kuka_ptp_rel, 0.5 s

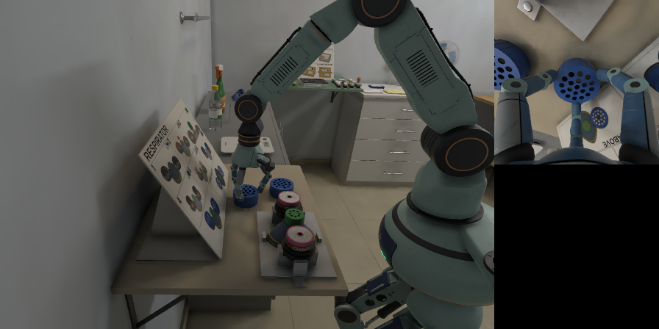R joints 0 25 107 1 39 -21, 465 3 44, 2 1 -100, 93 36 2, 67, tips 0 -41 146, 37 21 146, -37 21 146. Torso joints 264. Base. Camera 322 717 499, 18 -87 -46, -98 -21 3

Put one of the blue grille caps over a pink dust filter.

PTP_REL {A1 -2.05, A2 -7.27, A3 -0.66, A4 -0.87, A5 8.32, A6 -7.57}
GRIP(52.9)
